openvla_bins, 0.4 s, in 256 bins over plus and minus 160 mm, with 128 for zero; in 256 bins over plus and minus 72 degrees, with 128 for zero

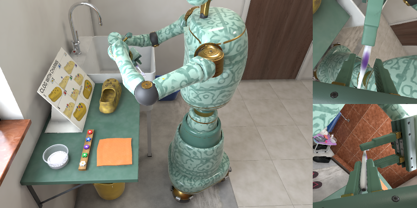R -124 -226 1325, 54 66 -53, -44 -31 -84, 9. L -104 -201 1295, 29 15 95, 76 -64 -13, 34. Base. Camera 939, 0 -77 -64

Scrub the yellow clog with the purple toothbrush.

121 127 135 138 142 123 1 105 125 101 126 123 126 60 128 128 128
